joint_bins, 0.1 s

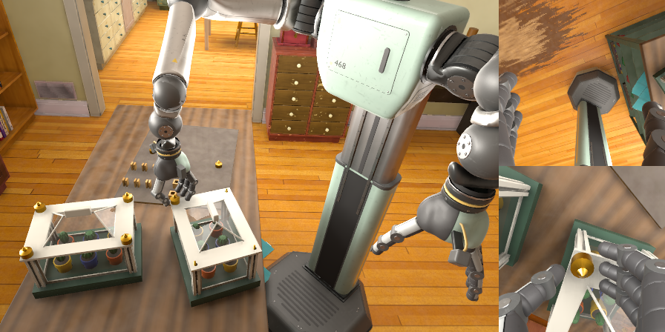R joints 100 27 -126 86 -60 12 -34, 573 -201 172, -3 1 -100, -100 -5 3, 36, tips 0 -27 145, 23 26 147, 0 26 147, -23 26 147. L joints 145 60 -140 116 -80 22 -110, 449 383 377, -1 0 -100, 40 -92 0, 126, tips 0 76 145, 23 -74 147, 0 -74 147, -23 -74 147. Torso joints 924. Base. Camera 931 440 847, -56 -56 -61, -74 67 6

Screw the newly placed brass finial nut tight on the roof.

129 127 126 129 130 128 89 73 128 128 128 128 128 128 128 128 128 128 128 128 128 128 128 128 128 128 128 255 128 128 128 128 128 128 128 128 128 128 128 128 128 128 128 128
